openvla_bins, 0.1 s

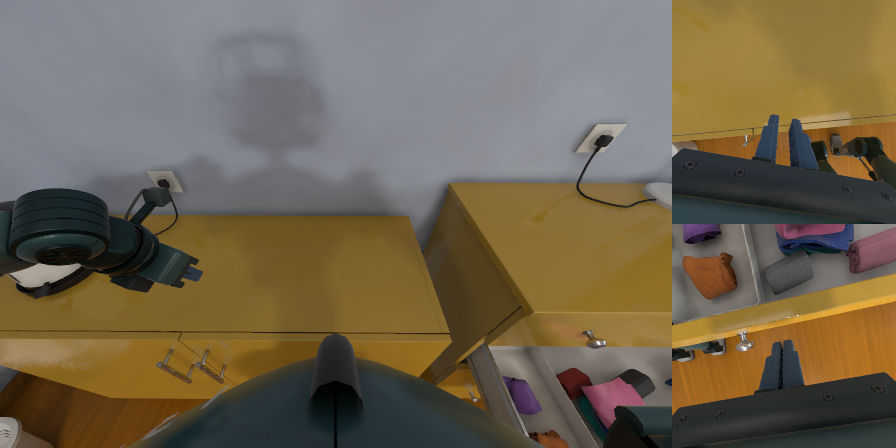R 646 579 338, 0 46 89, 100 0 0, 2. L -272 90 415, 0 42 91, 94 30 -14, 15. Base. Head 0 43. Camera 798, 0 -73 -68

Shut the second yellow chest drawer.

128 126 130 128 128 128 14 128 128 128 128 128 128 34 128 128 128 128 128
